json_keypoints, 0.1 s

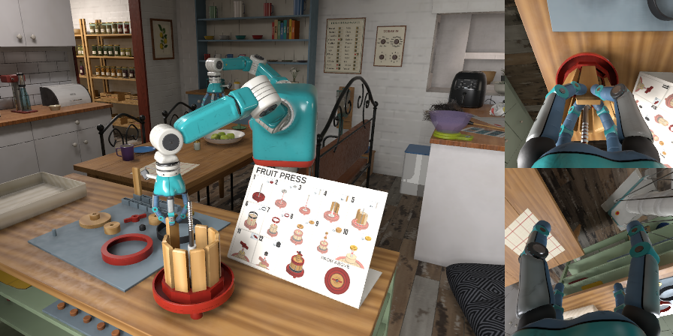R 393 -281 319, 0 0 -100, 0 100 0, 126, tips 0 -73 123, 72 0 123, 0 72 123, -72 0 123. L 236 770 198, 0 1 -100, 36 -93 -1, 14, tips 0 13 122, 13 0 123, 0 -15 122, -15 0 123. Base. Camera -121 1615 632, 16 -94 -31, -99 -17 0
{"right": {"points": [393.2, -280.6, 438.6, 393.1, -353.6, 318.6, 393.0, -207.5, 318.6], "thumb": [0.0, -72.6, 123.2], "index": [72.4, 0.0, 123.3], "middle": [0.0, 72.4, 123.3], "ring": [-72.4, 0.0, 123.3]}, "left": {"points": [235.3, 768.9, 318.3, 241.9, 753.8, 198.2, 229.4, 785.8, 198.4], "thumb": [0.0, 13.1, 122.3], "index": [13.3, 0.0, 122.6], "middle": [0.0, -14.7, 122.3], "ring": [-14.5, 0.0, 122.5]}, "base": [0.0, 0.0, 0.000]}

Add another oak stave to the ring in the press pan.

{"right": {"points": [393.3, -280.4, 438.6, 393.2, -353.4, 318.6, 393.1, -207.3, 318.6]}, "left": {"points": [235.7, 770.5, 316.3, 239.2, 761.5, 196.2, 231.8, 780.7, 196.3], "thumb": [0.0, -1.3, 113.5], "index": [-7.2, 0.0, 110.0], "middle": [0.0, 5.9, 109.8], "ring": [7.0, 0.0, 109.9]}}
